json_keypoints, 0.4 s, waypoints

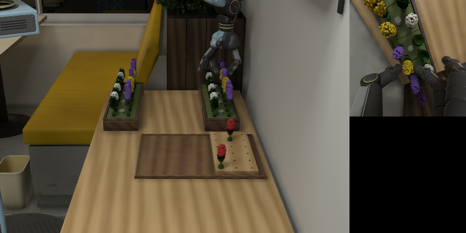R 936 -111 154, -1 2 -100, -55 83 2, 27, tips 0 -26 175, 30 94 176, 0 24 178, -30 95 176. Base. Camera -223 -1707 780, 46 80 -39, 87 -50 0
{"arm": {"points": [937.2, -114.0, 274.1, 949.1, -130.8, 153.5, 923.0, -91.5, 154.7], "thumb": [0.0, -26.2, 175.4], "index": [30.3, 94.2, 176.3], "middle": [0.0, 24.3, 178.5], "ring": [-30.3, 94.7, 176.0]}, "base": [0.0, 0.0, 0.000]}

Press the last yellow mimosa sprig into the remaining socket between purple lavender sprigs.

{"arm": {"points": [936.3, -114.1, 264.4, 944.2, -124.6, 144.1, 926.6, -98.2, 144.8], "thumb": [0.0, -16.7, 173.2], "index": [30.3, 94.1, 176.3], "middle": [0.0, 8.6, 173.3], "ring": [-30.3, 95.6, 175.7]}}
